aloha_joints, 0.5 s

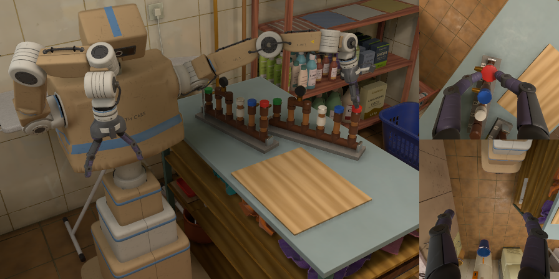R joints 149 3 -120 77 -84 60 61, 383 -144 1116, 0 0 -100, 0 100 0, 126, tips 0 -74 146, 0 74 147. L joints -40 129 -20 33 -35 64 -138, 348 792 1020, 23 20 -95, 66 -75 0, 23, tips 0 18 146, 0 -21 147. Torso joints 425. Base. Camera 1409 -399 1826, -75 40 -53, 49 87 -4
[-0.690, 2.243, -0.345, 0.572, -0.614, 1.121, -2.412, 0.18, 0.000, 0.018, 0.146, 0.000, -0.021, 0.147, 2.600, 0.059, -2.101, 1.349, -1.474, 1.042, 1.058, 1.00, 0.000, -0.074, 0.146, 0.000, 0.074, 0.147, 0.425, 0.000, 0.000, 0.000]

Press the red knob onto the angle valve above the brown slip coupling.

[-0.690, 2.243, -0.345, 0.572, -0.614, 1.121, -2.412, 0.02, 0.000, 0.007, 0.146, 0.000, -0.011, 0.147, 2.600, 0.060, -2.101, 1.349, -1.474, 1.042, 1.058, 1.00, 0.000, -0.074, 0.146, 0.000, 0.074, 0.147, 0.425, 0.000, 0.000, 0.000]
